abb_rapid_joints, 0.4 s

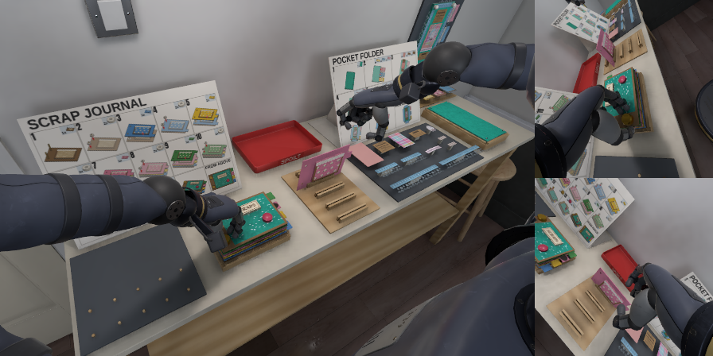R joints -23 113 31 124 92 -49 31, 470 -275 219, 1 0 -100, 94 35 1, 23, tips 16 20 107, 17 74 107, 6 44 74, -10 40 66, -22 39 59. L joints 122 37 -139 120 104 -17 -6, 441 84 80, 0 0 -100, -33 94 0, 32, tips 15 -23 124, 24 -70 126, 6 -70 125, -10 -40 66, -21 -40 59. Torso joints 606. Base. Camera 106 206 598, 61 -39 -69, -50 -86 6
T_ROB_R: MoveAbsJ [-23.4,113.0,30.8,124.5,91.9,-49.2,31.3], vmax, fine, tool0;
T_ROB_R: g_MoveTo 23.5;
T_ROB_R: Set_thumb [16.0,20.2,106.7];
T_ROB_R: Set_index [16.6,73.6,107.3];
T_ROB_R: Set_middle [6.0,43.8,74.4];
T_ROB_R: Set_ring [-9.9,40.4,66.3];
T_ROB_R: Set_little [-21.6,39.3,59.4];
T_ROB_L: MoveAbsJ [121.6,37.2,-139.3,119.8,104.4,-17.1,-5.8], vmax, fine, tool0;
T_ROB_L: g_MoveTo 31.7;
T_ROB_L: Set_thumb [15.0,-23.3,124.3];
T_ROB_L: Set_index [24.0,-70.3,125.8];
T_ROB_L: Set_middle [6.3,-69.8,124.8];
T_ROB_L: Set_ring [-10.2,-40.2,65.8];
T_ROB_L: Set_little [-21.3,-39.6,59.0];
Set_torso [605.7];
Set_base [0.0,0.0,0.0];

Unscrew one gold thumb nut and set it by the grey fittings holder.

T_ROB_R: MoveAbsJ [-23.5,113.2,30.9,124.4,92.1,-49.2,31.3], vmax, fine, tool0;
T_ROB_R: g_MoveTo 23.4;
T_ROB_R: Set_thumb [16.1,20.4,106.7];
T_ROB_R: Set_index [16.4,73.3,107.4];
T_ROB_R: Set_middle [6.0,44.1,74.0];
T_ROB_R: Set_ring [-9.7,40.4,66.4];
T_ROB_R: Set_little [-21.4,39.4,59.5];
T_ROB_L: MoveAbsJ [104.6,44.6,-117.7,112.4,116.9,-38.1,-39.0], vmax, fine, tool0;
T_ROB_L: g_MoveTo 31.6;
T_ROB_L: Set_thumb [15.4,-23.1,124.3];
T_ROB_L: Set_index [23.9,-70.2,125.9];
T_ROB_L: Set_middle [6.3,-69.9,124.8];
T_ROB_L: Set_ring [-10.3,-40.3,65.8];
T_ROB_L: Set_little [-20.9,-39.6,59.2];
Set_torso [604.9];
